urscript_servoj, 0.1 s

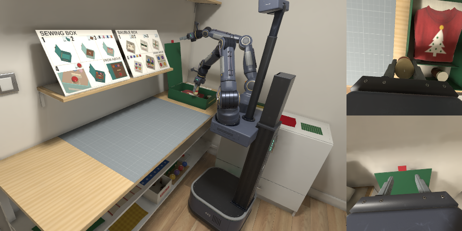R joints -8 29 12 60 -42 29 18, 730 -165 517, 93 13 -34, 13 -99 0, 59. L joints -56 48 -25 93 -10 46 51, 460 -55 154, 22 3 -97, 14 -99 0, 41. Torso joints 556. Base. Camera -371 1301 684, 54 -71 -45, -76 -64 9
servoj([-0.1442, 0.5094, 0.2010, 1.0391, -0.7348, 0.5049, 0.3199]) # right
rq_move(118) # right
servoj([-0.9851, 0.8296, -0.4410, 1.6209, -0.1662, 0.8007, 0.8826]) # left
rq_move(160) # left
set_torso([0.556])
set_base([0.000, 0.000, 0.0000])

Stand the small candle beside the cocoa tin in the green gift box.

servoj([-1.0245, 0.8496, -0.4340, 1.6023, -0.1571, 0.8178, 0.9226]) # left
rq_move(183) # left
